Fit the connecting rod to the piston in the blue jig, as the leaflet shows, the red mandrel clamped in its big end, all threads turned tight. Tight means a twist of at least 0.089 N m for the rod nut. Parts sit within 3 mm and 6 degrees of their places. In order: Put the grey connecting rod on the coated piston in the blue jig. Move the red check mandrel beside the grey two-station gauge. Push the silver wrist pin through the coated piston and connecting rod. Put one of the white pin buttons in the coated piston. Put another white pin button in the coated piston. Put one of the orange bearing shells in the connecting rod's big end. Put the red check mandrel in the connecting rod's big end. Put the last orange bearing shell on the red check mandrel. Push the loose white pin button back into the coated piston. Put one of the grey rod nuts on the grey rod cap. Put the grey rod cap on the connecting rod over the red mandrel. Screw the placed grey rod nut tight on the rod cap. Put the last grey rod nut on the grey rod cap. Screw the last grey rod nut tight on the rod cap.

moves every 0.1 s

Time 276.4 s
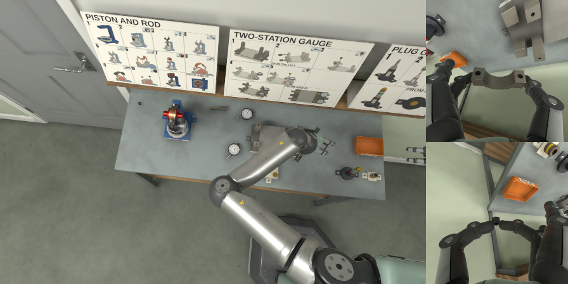C574 R719786317471585544408487464007t500486629i523584642m500511631r477584642e773712220 L608787329547582534427514567079t500552645i523423645m500455646r477422645e512721268

L505483448505514479500
L506483448507515479500
L506483451507514480500
L506485455507512482500
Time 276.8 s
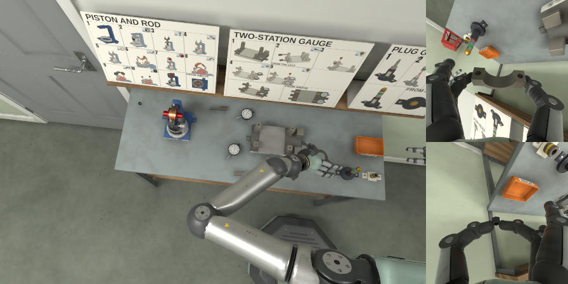C574 R719786317471585544408487464007t500486629i523584642m500511631r477584642e773712220 L611780309572563528446525580079t500552645i523423645m500455646r477422645e497716248

L504489465505509485500
L502492477504506490500
L501496488502503495500
hold
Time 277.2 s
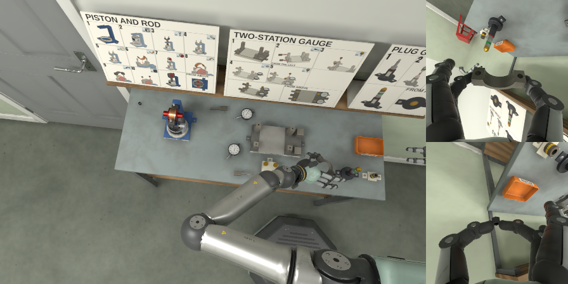C574 R719786317471585544408487464007t500486629i523584642m500511631r477584642e773712220 L612776298583550524458528587079t500552645i523423645m500455646r477422645e494712241

L500499499500501499500
hold
hold
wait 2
B500501500
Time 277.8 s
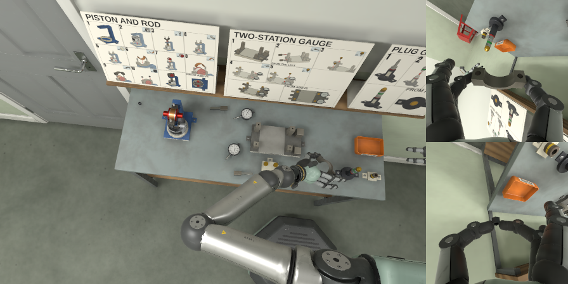C574 R719786317471585544408487464007t500486629i523584642m500511631r477584642e773712220 L612776298584549524459528587079t500552645i523423645m500455646r477422645e494712241

B500505500
B500511500
B500517500
B500523500
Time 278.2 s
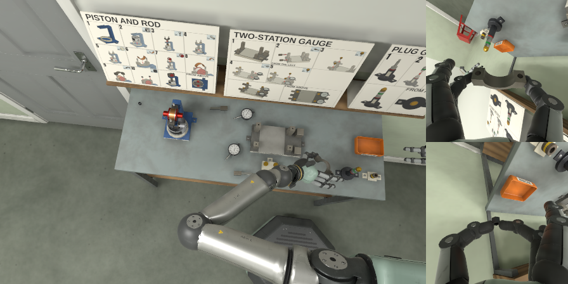C574 R715787318471585544408487464007t500486629i523584642m500511631r477584642e769712221 L609776299584549524459528587079t500552645i523423645m500455646r477422645e489712241

B500529500
B500534500
B501539501
B501543501
